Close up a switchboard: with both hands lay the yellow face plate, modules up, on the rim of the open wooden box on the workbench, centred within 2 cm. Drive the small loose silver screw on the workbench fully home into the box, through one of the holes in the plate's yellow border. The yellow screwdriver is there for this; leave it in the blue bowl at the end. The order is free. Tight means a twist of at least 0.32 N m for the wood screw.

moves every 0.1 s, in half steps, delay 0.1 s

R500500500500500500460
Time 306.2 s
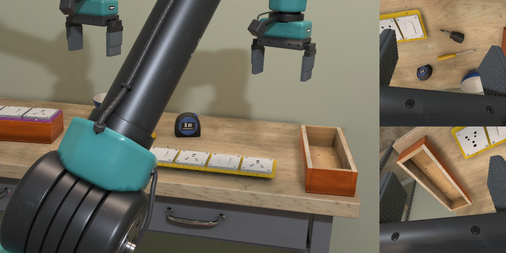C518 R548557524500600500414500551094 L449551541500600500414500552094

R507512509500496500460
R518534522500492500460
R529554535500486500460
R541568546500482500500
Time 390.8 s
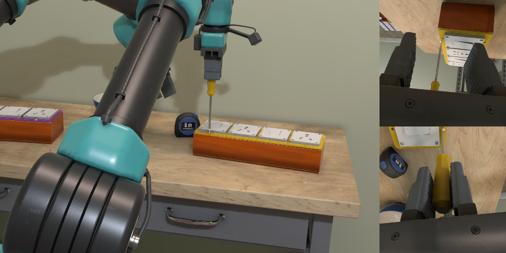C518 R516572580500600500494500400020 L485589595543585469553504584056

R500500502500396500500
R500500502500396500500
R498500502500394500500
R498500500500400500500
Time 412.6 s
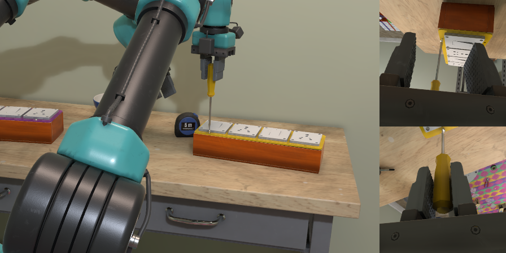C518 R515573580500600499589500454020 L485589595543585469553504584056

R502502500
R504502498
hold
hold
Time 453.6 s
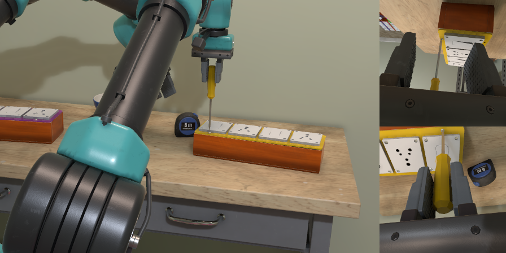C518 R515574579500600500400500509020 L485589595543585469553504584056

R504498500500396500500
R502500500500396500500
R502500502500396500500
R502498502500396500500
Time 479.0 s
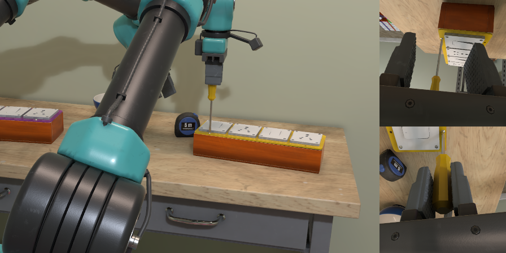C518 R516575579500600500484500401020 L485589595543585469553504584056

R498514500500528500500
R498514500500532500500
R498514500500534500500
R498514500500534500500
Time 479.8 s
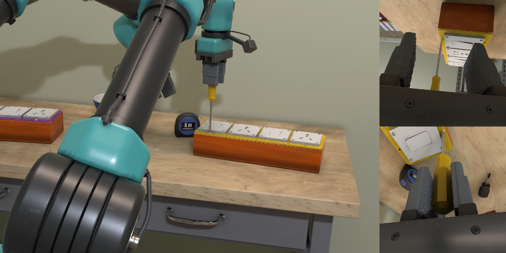C518 R516575579500600500449500414021 L485589595543585469553504584056

R500514500500510500500
hold
hold
hold
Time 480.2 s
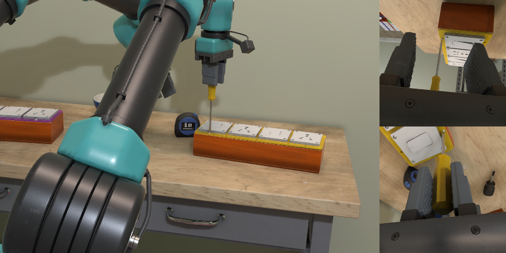C518 R516575579500600500445500417020 L485589595543585469553504584056

R500512500500506500500
R500510500500508500500
R500510500500510500500
R500510500500512500500
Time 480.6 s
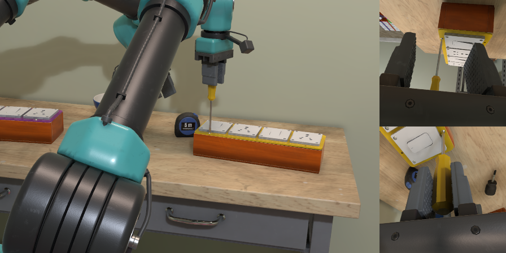C518 R516575579500600500442500418021 L485589595543585469553504584056

R500510500500510500500
R500500500500500500500
hold
hold
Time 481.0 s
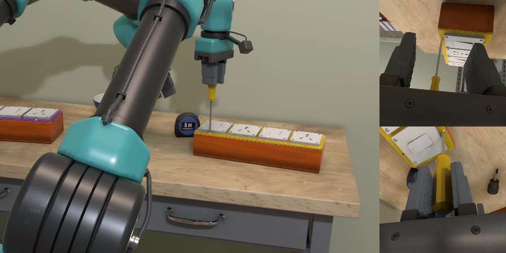C518 R516575579500600500441500420020 L485589595543585469553504584056

hold
hold
R500500500500492500500
R500500500500486500500
R500500502498488500500
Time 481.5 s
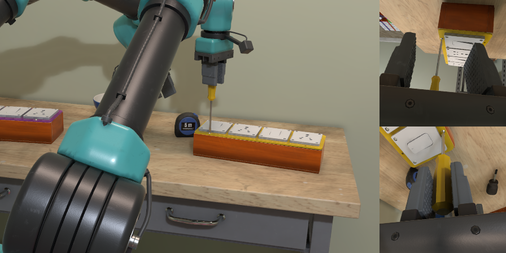C518 R516575579500600500443500418020 L485589595543585469553504584056

hold
R500498500500498500500
R500494500
R500492500500498500500
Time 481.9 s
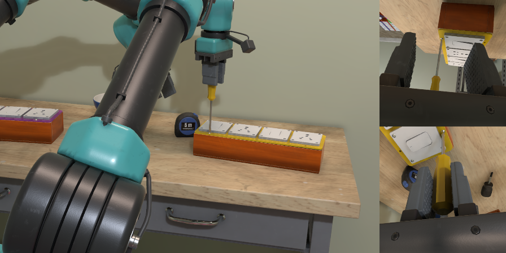C518 R516575579500600500447500415020 L485589595543585469553504584056

R500492500
R500494500
hold
hold
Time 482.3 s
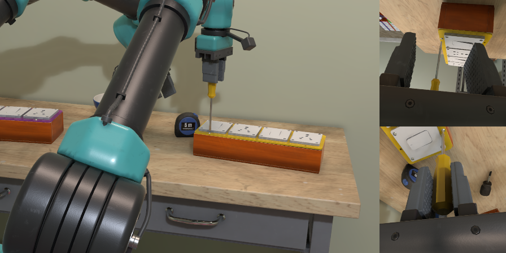C518 R516574579500600500448500415020 L485589595543585469553504584056

R500472500 L480488498
R498448496500504502500 L457474494
R490442481501520514500 L437460494
R485456465502536526500 L427454491500500500495
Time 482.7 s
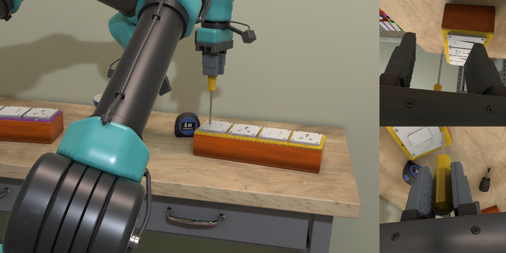C518 R516568579500600500447500415020 L480586595543585469553504584056

R480468456503546532500 L426448481500500498500
R480480454499550536500 L439448470498500496500
R480488456497550536500 L479450450497500494500
R478492454497552534500 L518456432497500490500
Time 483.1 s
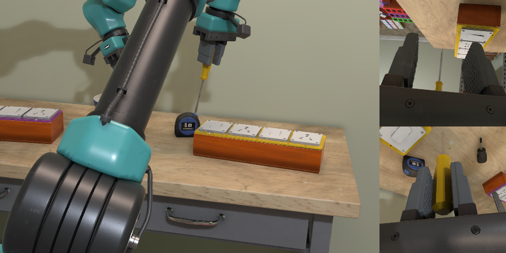C518 R512561570478597505424486436020 L465576591545584469553503585051

R482496454495552535500 L543464424495500486500
R482500458491552535500 L551470423495498486500
R482504460489552533500 L555470424495498488500
R484506459489550533500 L553470427495498488500
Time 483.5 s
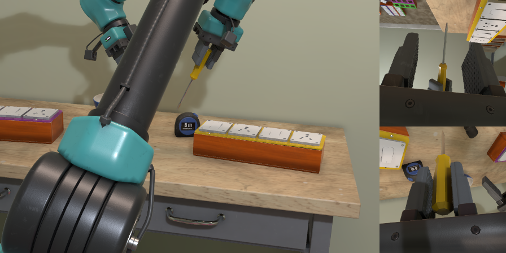C518 R507560560457589515412463471020 L472567575552579467553501585051

R484508459487550533500 L551472427495498488500
R482510462485550532500 L546474433495498490500
R484512461483550532500 L537478446495498492500
R489514467485544530500 L527486463495498494500
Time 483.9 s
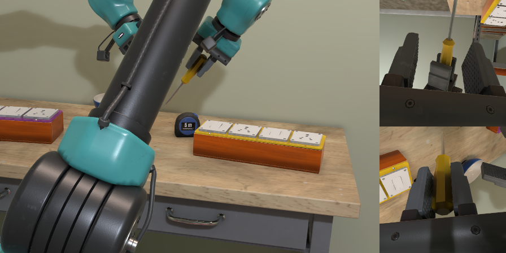C518 R503561552444579526420441509020 L483561559559573465551500586051

R491512473488536523500 L514494481498500496500
R492508481491524515500
R495504490495512509500
hold
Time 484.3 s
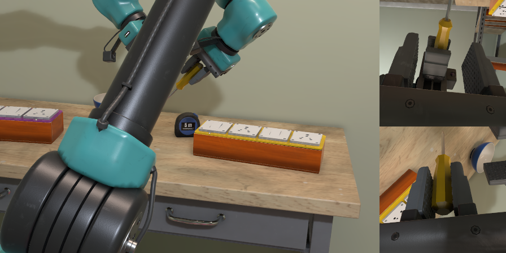C518 R501564546440571536438430535020 L486559553561571464551500586051

hold
hold
L515516493
L531534485
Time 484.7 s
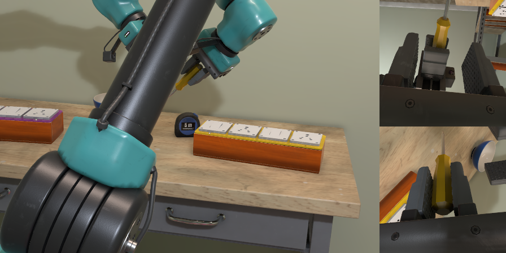C518 R501564545439571536439429536020 L487560554561571464551500586051

L538544480
L536542480
L533538483
L525528486
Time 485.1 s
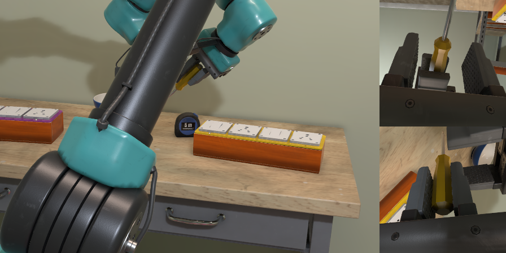C518 R501564546439571536439429536020 L495569549561571464551500586051

L513516491
hold
hold
L500498502500500500460
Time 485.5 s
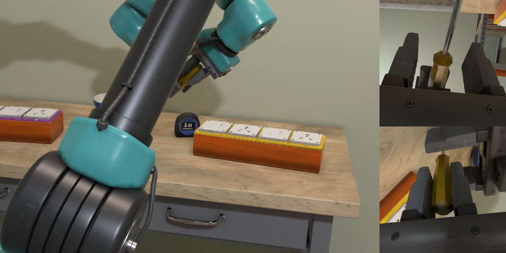C518 R501564546439571536439429536020 L497572548561571464551500586051

L500500500500500500460
L500500500500500500460
L500500500500500500460
hold
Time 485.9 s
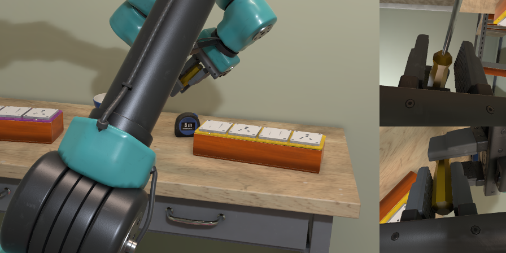C518 R501564546439571536439429536020 L497572548561571464551500586027

hold
hold
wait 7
R500500498500500500526
hold
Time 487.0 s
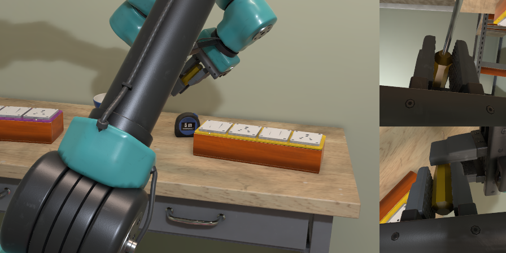C518 R501564546439571536439429536020 L497572548561571464551500586019

hold
hold
hold
hold
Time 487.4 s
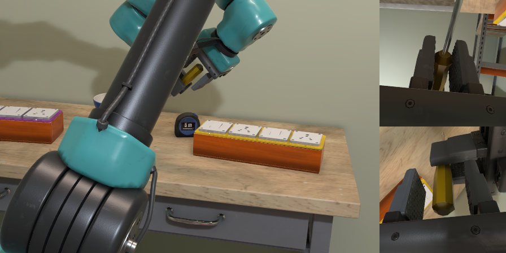C518 R501564545439571536439429536046 L497572548561571464551500586019

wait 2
R510490495
R525472486
R546456482502496496540
R563452484505486489540
